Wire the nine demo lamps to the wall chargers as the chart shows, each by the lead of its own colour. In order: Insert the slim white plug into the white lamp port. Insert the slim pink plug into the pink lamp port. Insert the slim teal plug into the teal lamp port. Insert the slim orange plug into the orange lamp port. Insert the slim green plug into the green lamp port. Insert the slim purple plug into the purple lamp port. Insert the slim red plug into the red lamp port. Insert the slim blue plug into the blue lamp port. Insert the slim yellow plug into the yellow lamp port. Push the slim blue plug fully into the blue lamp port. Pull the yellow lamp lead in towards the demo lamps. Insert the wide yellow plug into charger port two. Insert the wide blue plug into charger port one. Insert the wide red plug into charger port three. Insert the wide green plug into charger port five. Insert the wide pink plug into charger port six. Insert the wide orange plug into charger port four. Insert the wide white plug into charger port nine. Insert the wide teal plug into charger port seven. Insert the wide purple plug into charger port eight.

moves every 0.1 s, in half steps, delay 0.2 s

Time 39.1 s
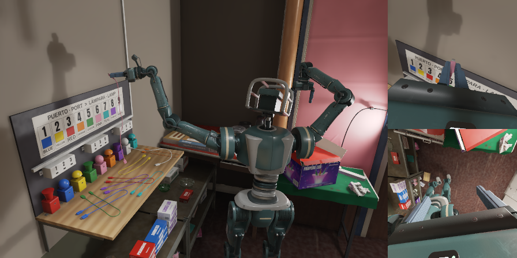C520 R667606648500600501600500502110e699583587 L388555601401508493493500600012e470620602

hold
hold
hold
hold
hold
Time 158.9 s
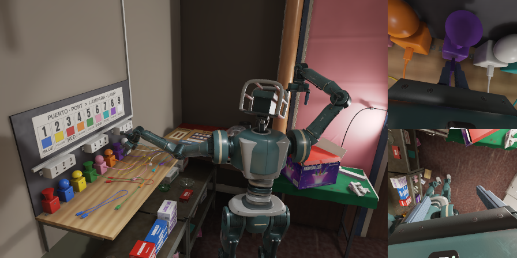C520 R655606637500600501600500504110e688582577 L381695648445581518531499595012e480678620

L481502507
L480504508
hold
L479504507
hold
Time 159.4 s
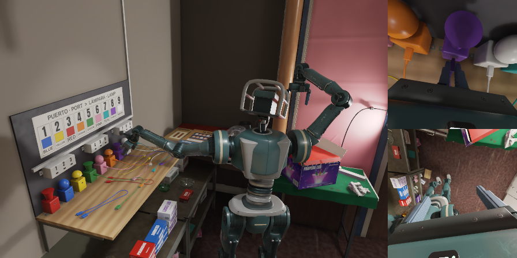C520 R656606636500600501600500504110e688582576 L381695648447583517530499595012e478676619

hold
L494502503
L511502497
L523502495
L530500494499500501500
L520498495
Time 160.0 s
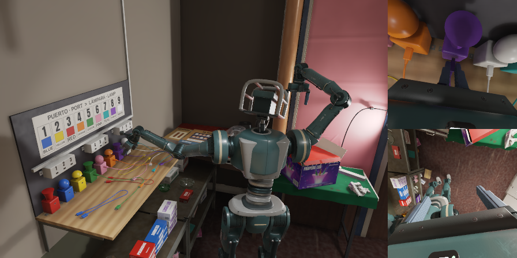C520 R655606637500600501600500504110e688582577 L382695648445581519531499595012e480678620

hold
hold
hold
hold
hold
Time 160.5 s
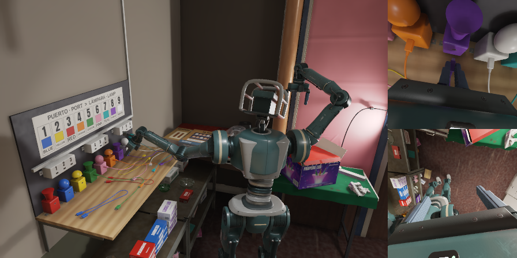C520 R655606637500600501600500504110e688582577 L386696647444581518531500595012e484682620

hold
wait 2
L490498501
L482496504
L483496502
L489500503
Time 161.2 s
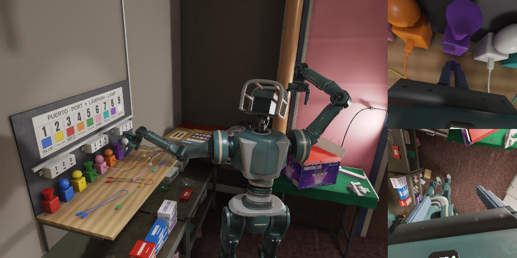C520 R655606637500600501600500504110e688582577 L385695647444581518531500595012e483681620

L491500503
L493500504
L493502504
L491502503
L489502503
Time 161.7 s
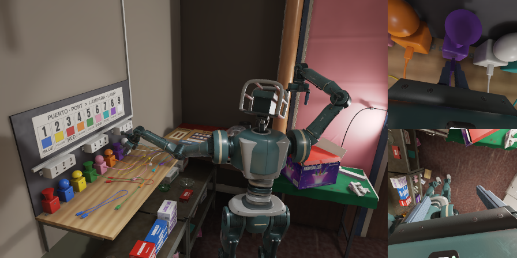C520 R655606637500600501600500504110e688582577 L382695648445581518531500595012e480678620

L484502504
L482502504
L479504507
hold
hold
